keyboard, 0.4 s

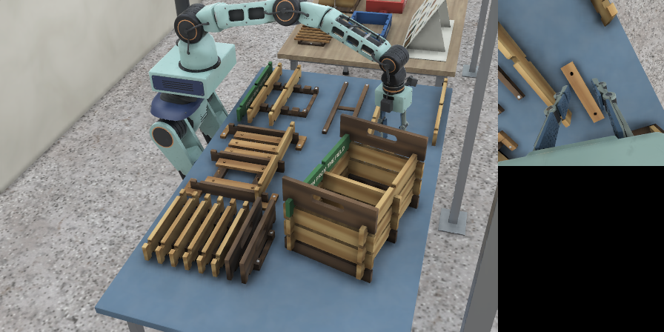R 384 1074 1507, 8 100 6, 78 -3 -63, 48. Base. Camera 1944, -4 61 79, 100 7 0

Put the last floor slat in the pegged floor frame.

> a1 f13 w4 k4 q12 j4
